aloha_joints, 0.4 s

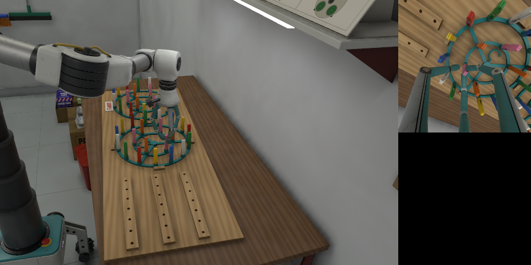R joints 81 30 -99 93 81 -79 -30, 606 -110 85, -1 -3 -100, -7 100 -3, 16, tips 0 -21 199, 11 5 199, -10 4 199. Torso joints 490. Base. Camera 436 -1111 769, 24 81 -54, 97 -24 7
[1.419, 0.523, -1.728, 1.616, 1.414, -1.374, -0.518, 0.09, 0.000, -0.021, 0.199, 0.011, 0.005, 0.199, -0.010, 0.004, 0.199, 0.490, 0.000, 0.000, 0.000]

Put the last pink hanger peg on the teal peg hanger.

[1.419, 0.524, -1.729, 1.616, 1.414, -1.374, -0.517, 0.11, 0.000, -0.023, 0.199, 0.012, 0.006, 0.199, -0.011, 0.005, 0.199, 0.490, 0.000, 0.000, 0.000]
